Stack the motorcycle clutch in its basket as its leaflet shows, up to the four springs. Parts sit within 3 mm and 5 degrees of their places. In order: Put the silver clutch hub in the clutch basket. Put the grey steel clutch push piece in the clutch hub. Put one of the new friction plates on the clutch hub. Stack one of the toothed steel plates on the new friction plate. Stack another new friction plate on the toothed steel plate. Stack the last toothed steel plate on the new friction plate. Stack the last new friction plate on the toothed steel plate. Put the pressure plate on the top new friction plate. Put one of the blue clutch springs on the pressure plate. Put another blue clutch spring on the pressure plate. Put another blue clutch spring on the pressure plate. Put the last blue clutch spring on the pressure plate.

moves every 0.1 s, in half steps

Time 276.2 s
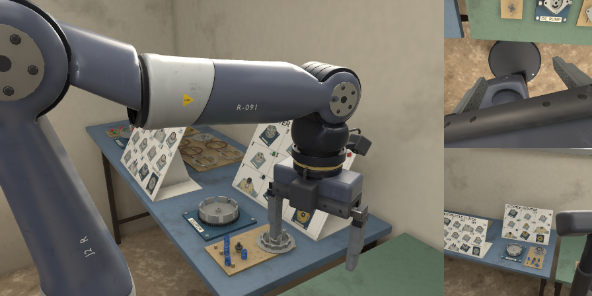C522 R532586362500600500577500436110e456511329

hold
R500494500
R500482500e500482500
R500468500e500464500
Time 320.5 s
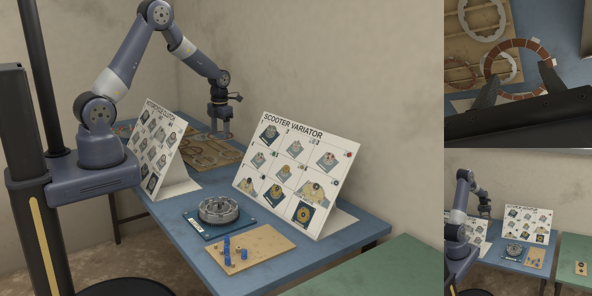C522 R498626597499600501561501421065e447509565

R510472397498496499500
R508474396498494499500
R507476397500494500500
R507480397500496500500
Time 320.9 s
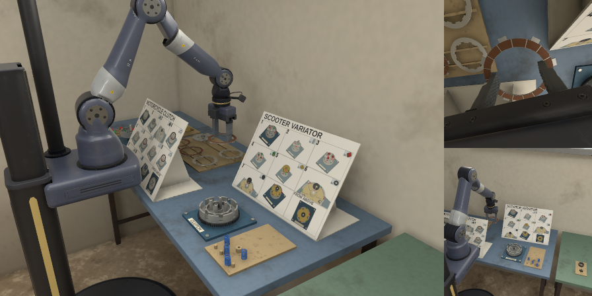C522 R500620575500600502564501423065e444503553

R506486395497496501500
R503494393497494501500
R499500395500494500500
R497506394500494500500
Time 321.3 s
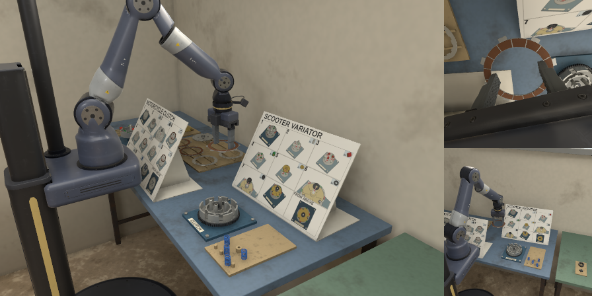C522 R500620552500600502567501426065e443500542

R496512396498494499500
R494520396498496499500
R493524398498496499500
R490530399499494502500
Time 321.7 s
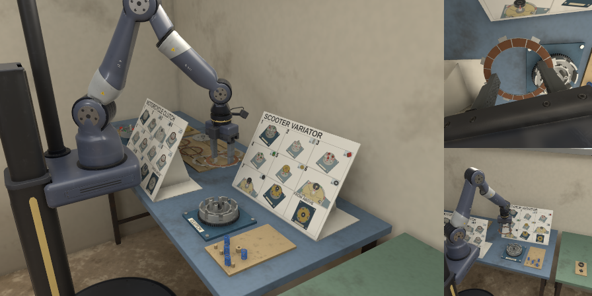C522 R499624529500600501570501429065e445501532

R489534401499494502500
R488536402498496499500
R490538403498496499500
R490540411498496499500
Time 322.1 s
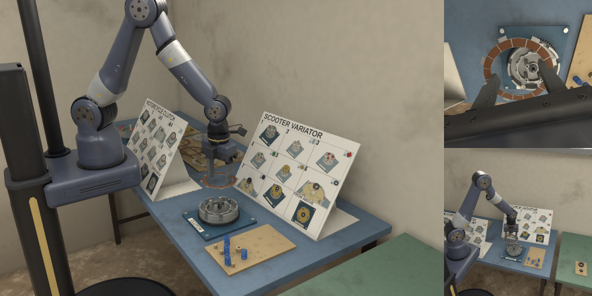C522 R497633508500600501573501431065e449504521

R493546426498496499500
R494550455
R496552479
R499540495
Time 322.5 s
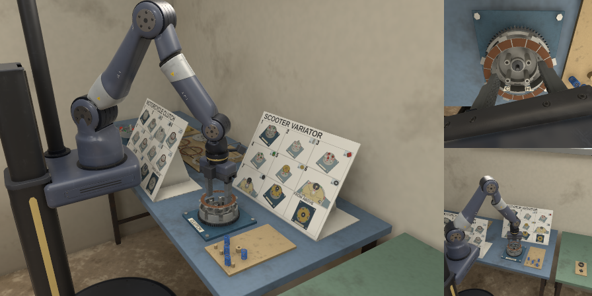C522 R496644499500600501574500433065e456511513

R498526499500500500500
R500514500
R500508500
hold
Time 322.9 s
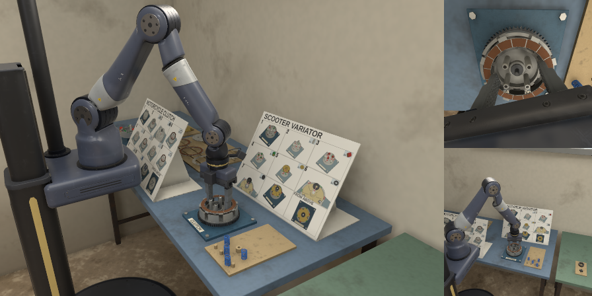C522 R496647499500600501574501433065e458514512

R499502502
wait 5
R499500502
hold
hold
hold
R497500501
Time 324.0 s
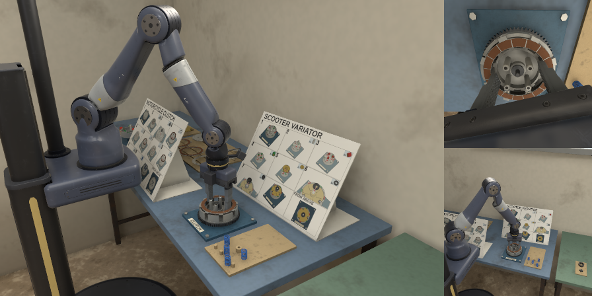C522 R496647499500600501574500433065e459514512

R496504502
R496508502
R499510502
R500508500
